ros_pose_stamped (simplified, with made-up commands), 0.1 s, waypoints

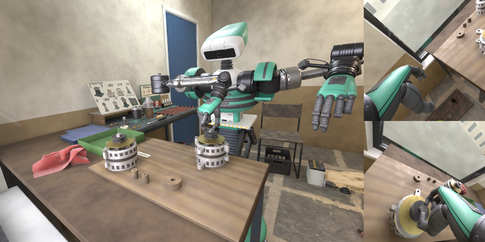R 402 65 148, -1 1 -100, 93 -36 -2, 10, tips 18 29 107, 18 63 109, 7 45 63, -10 43 56, -22 42 51. L 400 418 220, 1 0 -100, -98 22 -1, 68, tips 15 -5 124, 24 -88 125, 6 -88 125, -10 -40 66, -21 -39 59. Base. Camera 1018 361 371, -79 -56 -25, -57 82 -5
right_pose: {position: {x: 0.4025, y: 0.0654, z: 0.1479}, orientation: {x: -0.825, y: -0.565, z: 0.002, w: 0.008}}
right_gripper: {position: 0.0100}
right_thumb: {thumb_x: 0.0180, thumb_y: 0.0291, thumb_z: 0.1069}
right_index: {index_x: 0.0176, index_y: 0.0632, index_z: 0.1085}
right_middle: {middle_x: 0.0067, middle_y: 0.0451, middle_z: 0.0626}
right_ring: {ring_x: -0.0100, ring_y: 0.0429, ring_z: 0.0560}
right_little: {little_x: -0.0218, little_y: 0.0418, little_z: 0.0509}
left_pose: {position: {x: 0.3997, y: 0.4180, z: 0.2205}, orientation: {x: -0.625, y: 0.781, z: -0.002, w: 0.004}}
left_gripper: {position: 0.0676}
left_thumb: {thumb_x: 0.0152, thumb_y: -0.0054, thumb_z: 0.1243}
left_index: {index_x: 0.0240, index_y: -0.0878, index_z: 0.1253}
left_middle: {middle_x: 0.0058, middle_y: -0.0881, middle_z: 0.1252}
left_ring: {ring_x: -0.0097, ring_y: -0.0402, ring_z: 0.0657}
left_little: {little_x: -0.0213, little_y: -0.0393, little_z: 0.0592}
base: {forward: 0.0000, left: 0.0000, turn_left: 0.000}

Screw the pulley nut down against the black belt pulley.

right_pose: {position: {x: 0.4018, y: 0.0663, z: 0.1480}, orientation: {x: -0.822, y: -0.569, z: 0.004, w: 0.007}}
right_gripper: {position: 0.0114}
right_thumb: {thumb_x: 0.0180, thumb_y: 0.0281, thumb_z: 0.1069}
right_index: {index_x: 0.0176, index_y: 0.0642, index_z: 0.1085}
right_middle: {middle_x: 0.0067, middle_y: 0.0448, middle_z: 0.0632}
right_ring: {ring_x: -0.0102, ring_y: 0.0432, ring_z: 0.0559}
right_little: {little_x: -0.0212, little_y: 0.0409, little_z: 0.0516}
left_pose: {position: {x: 0.3998, y: 0.4186, z: 0.2203}, orientation: {x: -0.623, y: 0.783, z: 0.000, w: 0.004}}
left_gripper: {position: 0.0688}
left_thumb: {thumb_x: 0.0153, thumb_y: -0.0047, thumb_z: 0.1243}
left_index: {index_x: 0.0232, index_y: -0.0884, index_z: 0.1252}
left_middle: {middle_x: 0.0058, middle_y: -0.0878, middle_z: 0.1252}
left_ring: {ring_x: -0.0097, ring_y: -0.0402, ring_z: 0.0659}
left_little: {little_x: -0.0213, little_y: -0.0395, little_z: 0.0593}
base: {forward: -0.0002, left: 0.0008, turn_left: 0.000}
